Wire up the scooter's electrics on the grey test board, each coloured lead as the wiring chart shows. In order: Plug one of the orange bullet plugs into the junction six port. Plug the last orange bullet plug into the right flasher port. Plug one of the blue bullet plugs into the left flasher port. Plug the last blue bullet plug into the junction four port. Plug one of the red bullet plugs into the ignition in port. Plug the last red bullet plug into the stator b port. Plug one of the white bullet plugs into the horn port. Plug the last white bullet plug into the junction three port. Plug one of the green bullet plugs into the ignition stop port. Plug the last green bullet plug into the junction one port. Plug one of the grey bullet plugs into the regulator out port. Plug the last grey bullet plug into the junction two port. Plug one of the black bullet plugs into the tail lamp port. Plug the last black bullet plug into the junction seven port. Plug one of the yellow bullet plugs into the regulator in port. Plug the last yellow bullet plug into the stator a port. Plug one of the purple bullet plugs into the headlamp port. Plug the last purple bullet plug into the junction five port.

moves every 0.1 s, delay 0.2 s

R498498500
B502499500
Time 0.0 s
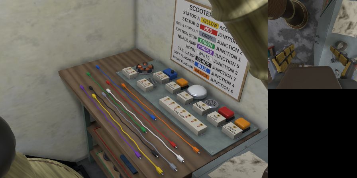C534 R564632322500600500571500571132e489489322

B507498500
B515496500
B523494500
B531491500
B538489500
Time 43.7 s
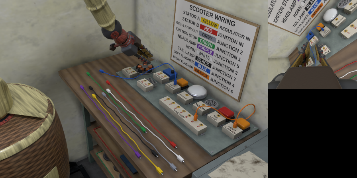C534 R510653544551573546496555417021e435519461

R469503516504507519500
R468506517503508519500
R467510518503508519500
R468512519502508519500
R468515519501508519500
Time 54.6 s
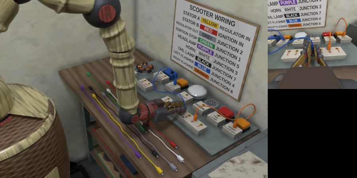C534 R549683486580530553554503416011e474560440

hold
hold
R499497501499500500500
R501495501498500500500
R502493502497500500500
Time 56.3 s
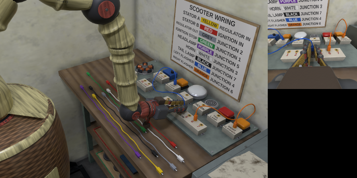C534 R550682486579533551554500416011e474558441

hold
R499501499
R499503499
R499505499
R499507499
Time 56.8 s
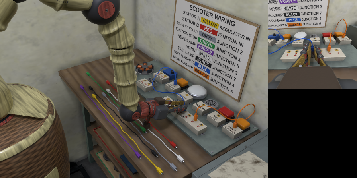C534 R550682486579532552554500416010e474558441

hold
hold
R499501499
R499497499
R499496499
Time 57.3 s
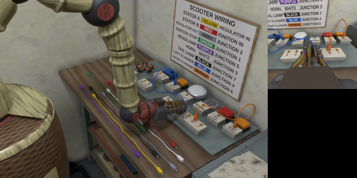C534 R550683486579532552554500416010e474559441

hold
hold
R499498499
R499500499500501499510
hold
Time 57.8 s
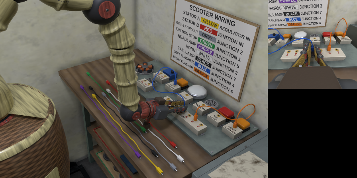C534 R550683486579533551554500416010e474558441

hold
hold
hold
hold
R496497499500500501500
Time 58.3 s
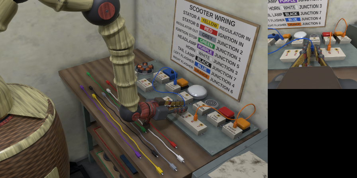C534 R550683486580533551554500416021e474559441

R483490493499500503500
R471482487498501505500
R469479488498505509500
R474481494499509513500
R477482500500512515500
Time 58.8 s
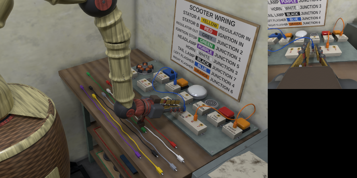C534 R541678482578540548551502414021e470548441

R477482503501514515500
R475482505502514515500
R474482508502514515500
R472483511503514515500
R471484514504514515500
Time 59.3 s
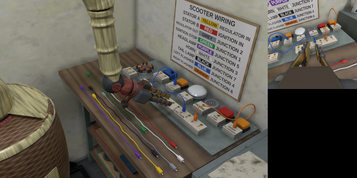C534 R529670483574559532528515405021e457527447

R470486518505513515500
R470489521506512516500
R470492524507511516500
R471494525508511516500
R472497527509511516500
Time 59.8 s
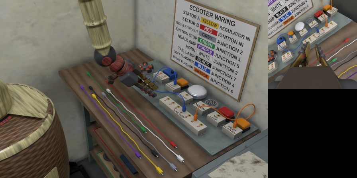C534 R514664493562575523501528404021e445514453

R472499528509510516500
R473501529509510516500
R473503529509510516500
R474505529508510516500
R475506529508509516500
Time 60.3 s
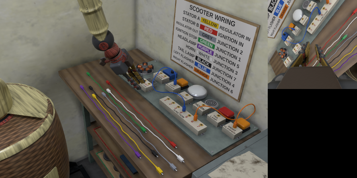C534 R500665507544586525474539412021e440510457

R476508530509509517500
R476509529509510517500
R477510528508511517500
R478510529507510516500
R478512529506510517500
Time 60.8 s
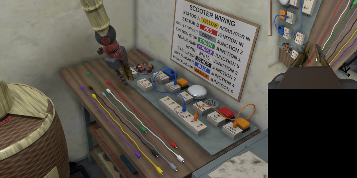C534 R487670522524592531447539424021e438515461

R479513528505511517500
R480514527504511517500
R481514527503511517500
R480515527501511517500
R481516525499511516500
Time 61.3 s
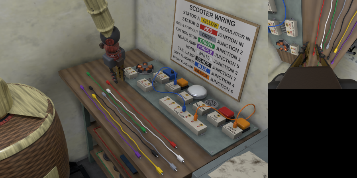C534 R477677537503594534424524439021e442523470

R484515521498508512500
R488512515499504507500
R493505508500501503500
R497500501
hold
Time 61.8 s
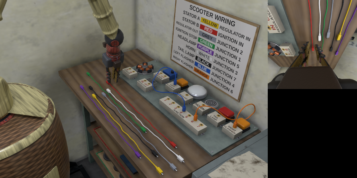C534 R469685547490594532415508448021e445530479

hold
hold
hold
R500499499
hold
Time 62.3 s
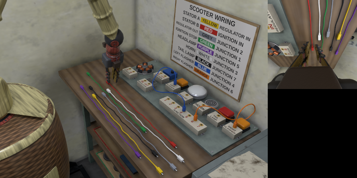C534 R470684547490594532415509448021e445530479

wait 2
R493508512
R487518525500499501500
R487522525
R493517515500499500500
R497511505
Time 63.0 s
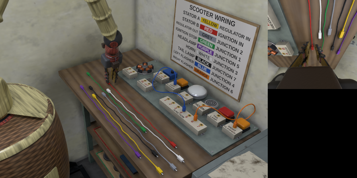C534 R466690554489594532415508447021e443537485

R499507499
R500503498
hold
hold
R499502498500500500479
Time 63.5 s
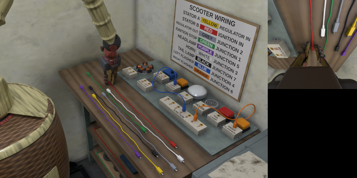C534 R465694557489594532416508447021e443541487

hold
hold
hold
hold
hold
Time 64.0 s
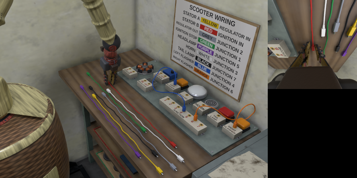C534 R466694557490594532416509447017e443541487

hold
hold
hold
hold
R498491496500498499500
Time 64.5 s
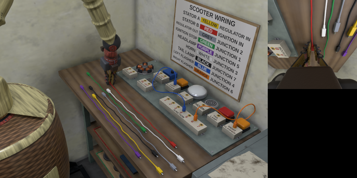C534 R466694557490594533416509447011e443541487

R499479496501496497500
R503470498503492492500
R505469498503488488500
R508471498503486485500
R511471500503487484500
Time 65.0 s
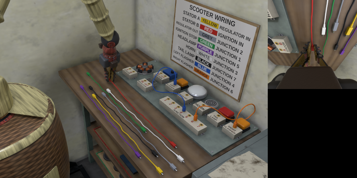C534 R466687556494594534421517441010e440532483

R514473500502488484500
R516473501502488484500
R518474501502488484500
R521474501502488483500
R523476501501489483500
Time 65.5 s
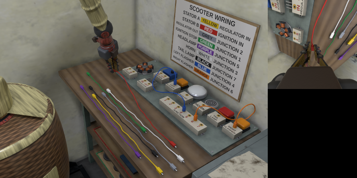C534 R473673557512591539445539426010e434523477

R524477501501489483500
R526480502501490482500
R527481502500491482500
R528482502500491482500
R529484503499491481500
